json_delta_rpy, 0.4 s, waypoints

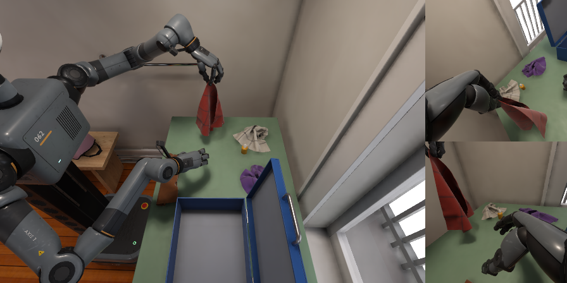R 539 79 124, -13 70 -71, 98 18 0, 77, tips 17 0 124, 28 93 125, 6 94 125, -17 93 121. L 604 293 342, 1 1 -100, -99 16 -1, 2, tips 16 -46 123, 24 -54 126, 6 -74 124, -15 -74 121. Base. Camera 666 -450 825, -5 65 -76, 100 5 -2

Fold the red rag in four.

{"right": {"thumb": {"thumb_x": 0.1, "thumb_y": 0.1, "thumb_z": 0.0}, "index": {"index_x": -0.4, "index_y": -0.2, "index_z": 0.0}, "ring": {"ring_x": 0.2, "ring_y": 0.2, "ring_z": 0.0}}, "left": {"position": {"x": 0.0, "y": 0.0, "z": 0.1}, "grip": 0.00, "thumb": {"thumb_x": 4.1, "thumb_y": -14.6, "thumb_z": -5.2}, "index": {"index_x": -1.1, "index_y": 11.6, "index_z": -4.4}, "middle": {"middle_x": 0.0, "middle_y": -0.1, "middle_z": -0.2}, "ring": {"ring_x": 0.5, "ring_y": 0.5, "ring_z": 0.1}}}
